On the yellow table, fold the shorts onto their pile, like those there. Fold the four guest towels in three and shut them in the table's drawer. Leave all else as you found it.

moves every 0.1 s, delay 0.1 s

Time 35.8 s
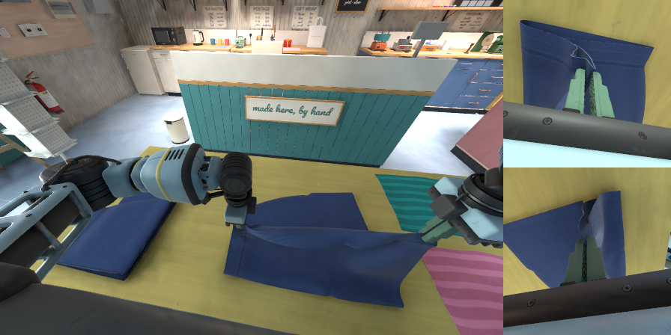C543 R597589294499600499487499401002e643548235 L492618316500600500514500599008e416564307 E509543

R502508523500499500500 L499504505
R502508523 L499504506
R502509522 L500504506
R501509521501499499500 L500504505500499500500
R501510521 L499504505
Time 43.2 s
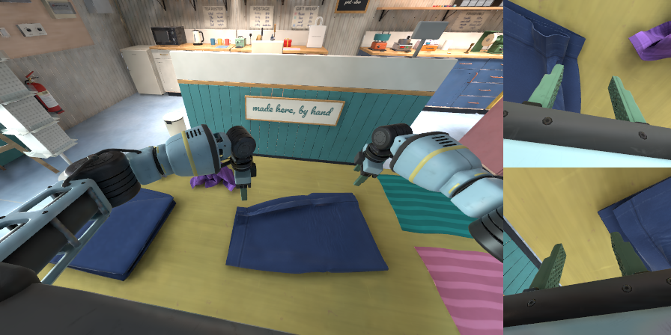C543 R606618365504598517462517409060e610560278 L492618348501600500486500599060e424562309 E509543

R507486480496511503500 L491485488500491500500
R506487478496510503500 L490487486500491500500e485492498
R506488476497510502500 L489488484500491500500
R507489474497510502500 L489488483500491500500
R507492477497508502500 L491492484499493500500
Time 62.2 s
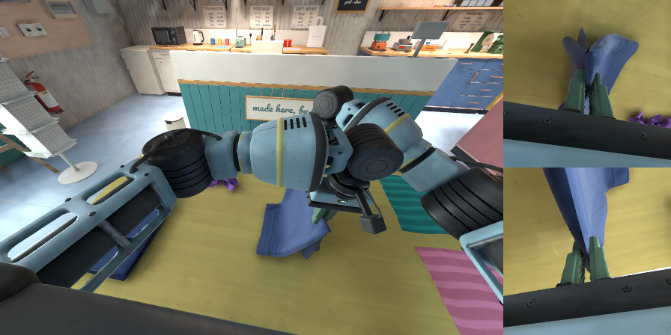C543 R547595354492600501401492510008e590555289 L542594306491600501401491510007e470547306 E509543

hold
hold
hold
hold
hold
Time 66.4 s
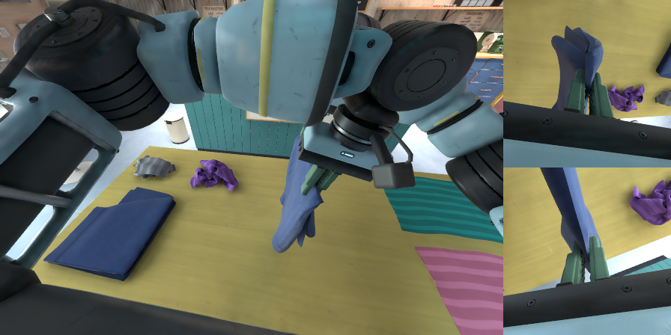C543 R539562351480598503405479522008e589538290 L528562302480598503405479522007e462511301 E509543

B501503507
B502508518
B503513530
B503518541
B504522550
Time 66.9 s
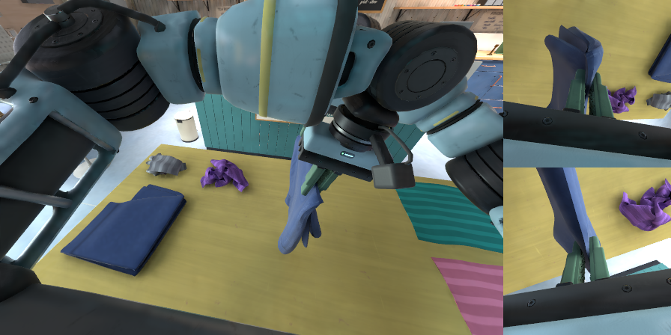C543 R538562351479598503405479522008e588538290 L528562302479598503405479522007e462511301 E508543

B505526558
B505529565
B506531570
B506533575
B506534577
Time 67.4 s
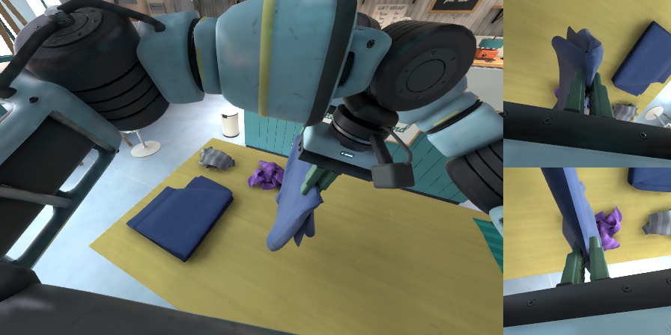C543 R538562351479598503405479522008e589538290 L528562302480598503405479522007e462511301 E508543

B505534577
B505533575
B505532572
B506530567
B505527561
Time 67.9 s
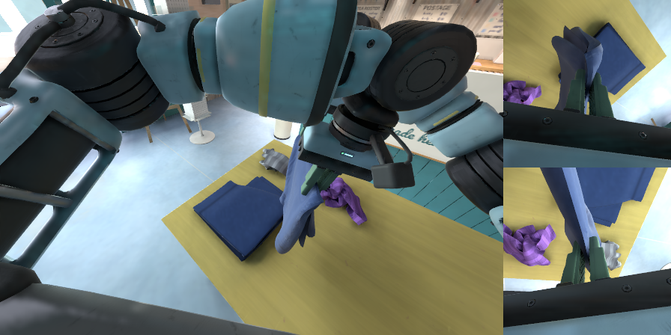C543 R539562351480598503405480522008e589538290 L528562302480598503405480522007e463511301 E509543

B504523553
B504519544
B503515534
B502510522
B501504511
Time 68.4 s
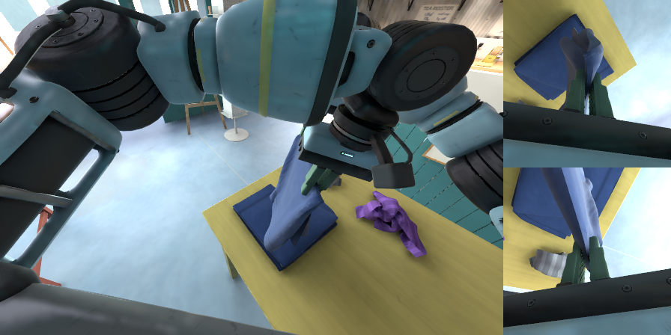C543 R539562351480598503405480523008e589538290 L528562302480598503405480522007e463511301 E509543

hold
hold
hold
hold
hold
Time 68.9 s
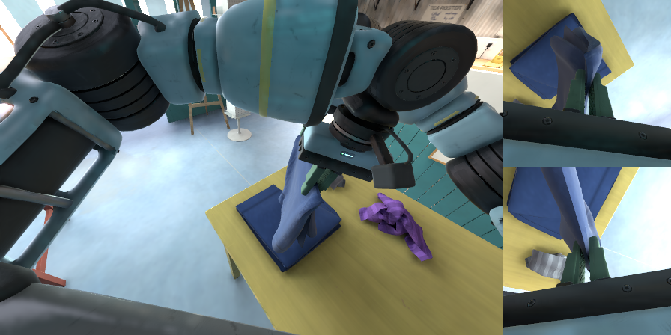C543 R539562351480598503405479522008e589538290 L528562302480598503405479522007e463511301 E509543

hold
hold
hold
hold
hold
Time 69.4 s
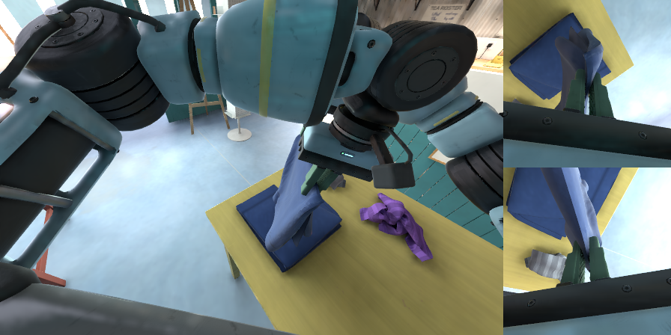C543 R539562351479598503405479522008e589538290 L528562302480598503405479522007e463511301 E509543

hold
hold
hold
hold
hold
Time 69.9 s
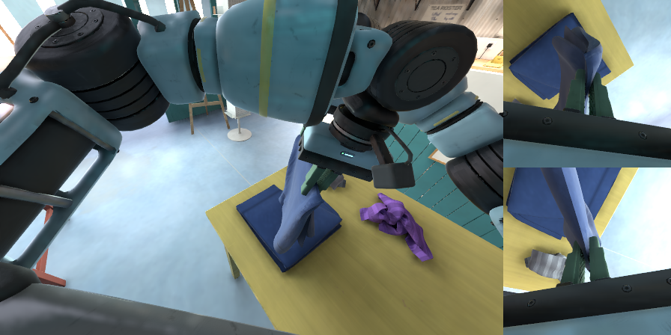C543 R538562351479598503405479522008e589538290 L528562302480598503405479522007e463511301 E509543

hold
hold
hold
hold
hold
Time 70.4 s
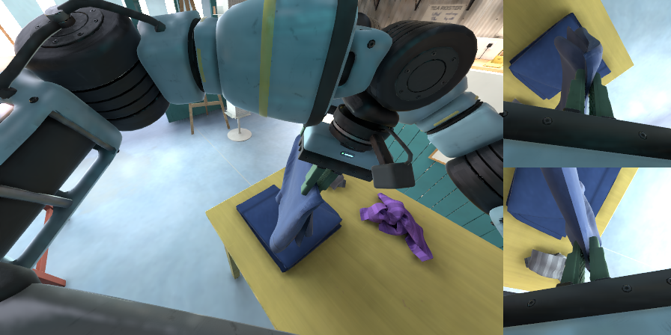C543 R538562351479598503405479522008e589538290 L528562302480598503405479522007e463511301 E509543

hold
hold
hold
hold
hold
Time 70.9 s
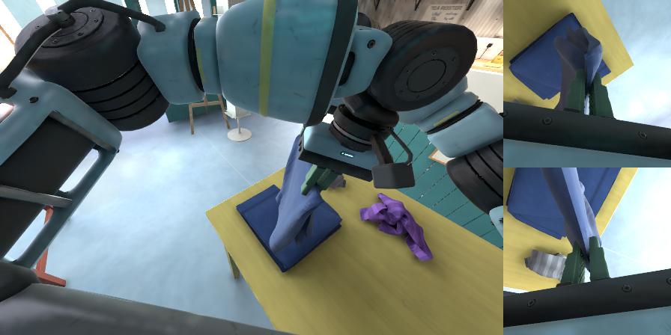C543 R538562351479598503405479522008e589538290 L528562302480598503405479522007e463511301 E509543

hold
hold
hold
hold
hold
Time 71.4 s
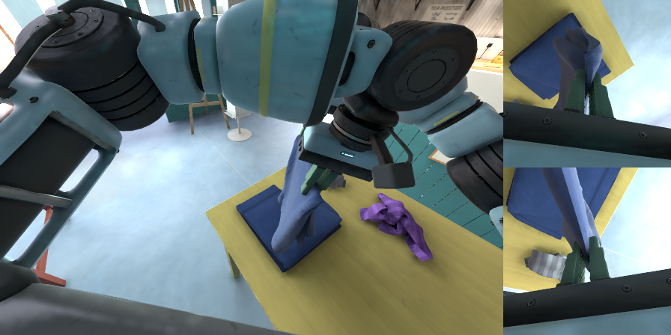C543 R538562351479598503405479522008e589538290 L528562302480598503405479522007e463511301 E509543

hold
hold
hold
hold
hold
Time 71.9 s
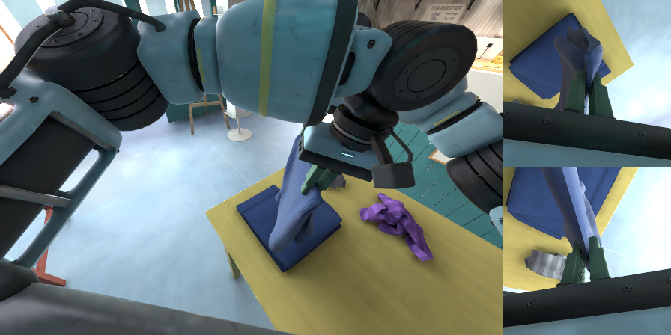C543 R538562351479598503405479522008e589538290 L528562302480598503405479522007e463511301 E509543

hold
hold
hold
hold
hold
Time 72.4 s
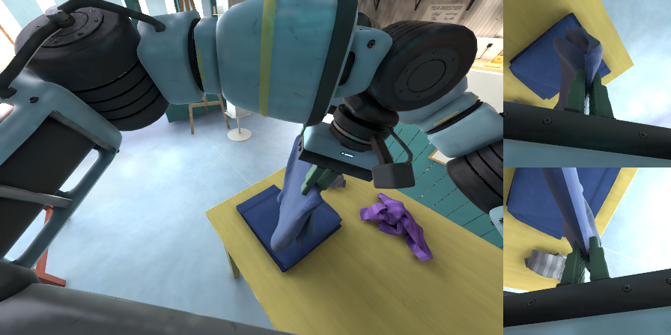C543 R538562351479598503405479522008e589538290 L528562302480598503405479522007e463511301 E509543

hold
hold
hold
hold
hold
hold
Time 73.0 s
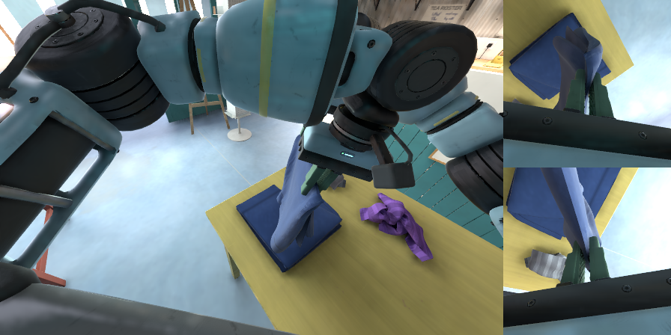C543 R538562351479598503405479522008e589538290 L528562302480598503405479522007e463511301 E509543

hold
R499500503501502501500 L497500505501502501500
R498500507501504502500 L493500511501504502500
R497500511502506502500 L488500517501506503500e492495500
R495500514502508503500 L484501522502507503500e489489498
